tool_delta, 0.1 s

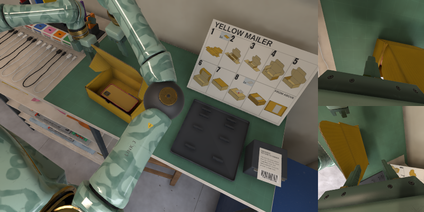R -58 476 539, 15 97 20, 54 -25 80, 60. L -228 640 614, 20 97 -14, 80 -25 -55, 0. Base. Camera 747, 6 84 54, 100 -7 0

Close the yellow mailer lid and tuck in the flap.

R522486504499500501500 L500500500 B500500500
